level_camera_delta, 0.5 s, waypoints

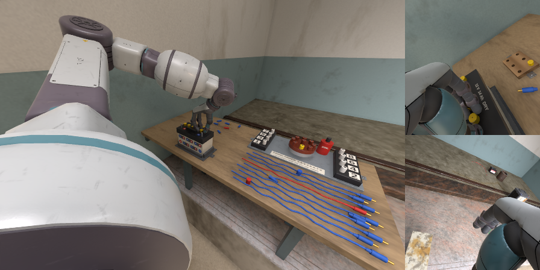R 678 137 -72, 0 100 0, 94 0 33, 119, tips 21 -14 152, 30 130 154, 6 130 155. L -3 351 643, -4 100 3, 77 5 -63, 17, tips 21 -37 153, 34 -74 155, 9 -75 153. Base. Head 70 31. Camera 497, 0 52 86, 100 0 0

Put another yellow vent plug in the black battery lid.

R500501501500499500500 L500480510500500500499t500498500i500501500m501496501 B500500500
